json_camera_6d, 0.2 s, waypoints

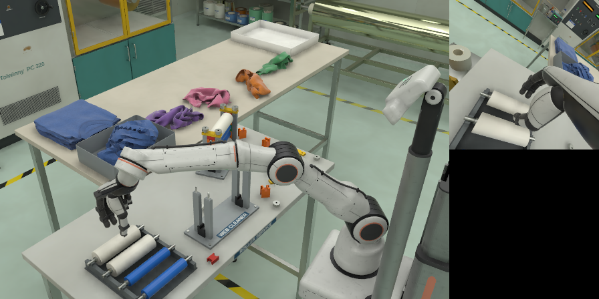R -336 237 1465, 6 90 44, -68 -29 68, 56, tips 21 28 177, 34 105 178, 9 105 178, -14 57 94, -30 55 85. Base. Camera 1103, 0 -84 -54
{"arm": {"position": [-0.336, 0.237, 1.465], "rotation": [-0.733, 0.339, -0.590, -0.678, -0.289, 0.676], "gripper": 0.056, "thumb": [0.021, 0.028, 0.177], "index": [0.034, 0.105, 0.178], "middle": [0.009, 0.105, 0.178], "ring": [-0.014, 0.057, 0.094], "little": [-0.030, 0.055, 0.085]}, "base": [0.000, 0.000, 0.000]}

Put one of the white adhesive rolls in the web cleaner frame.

{"arm": {"position": [-0.344, 0.247, 1.470], "rotation": [-0.664, 0.402, -0.631, -0.742, -0.245, 0.625], "gripper": 0.056, "thumb": [0.021, 0.028, 0.177], "index": [0.034, 0.105, 0.178], "middle": [0.009, 0.105, 0.178], "ring": [-0.014, 0.058, 0.093], "little": [-0.030, 0.056, 0.084]}, "base": [0.000, 0.000, 0.000]}
